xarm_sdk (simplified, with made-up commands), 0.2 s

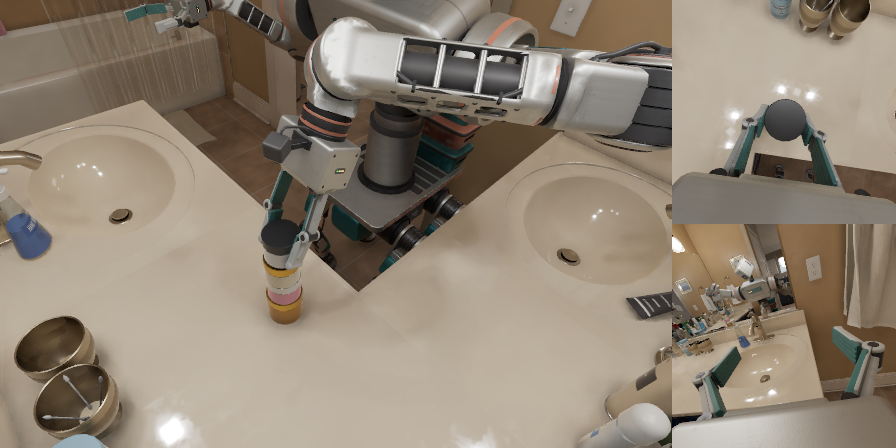R 498 -543 225, 99 11 -7, 10 -99 -8, 144. L 671 284 191, 40 0 -92, -1 -100 0, 53. Camera 887 592 627, -50 -47 -72, -73 69 6
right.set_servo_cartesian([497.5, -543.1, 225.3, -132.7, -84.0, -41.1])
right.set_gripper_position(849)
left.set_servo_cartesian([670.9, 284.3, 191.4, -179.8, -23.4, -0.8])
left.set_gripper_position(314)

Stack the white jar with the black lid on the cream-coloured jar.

right.set_servo_cartesian([497.1, -543.0, 225.8, -132.3, -84.1, -41.5])
right.set_gripper_position(850)
left.set_servo_cartesian([671.0, 282.1, 185.0, -180.1, -23.8, -0.7])
left.set_gripper_position(257)
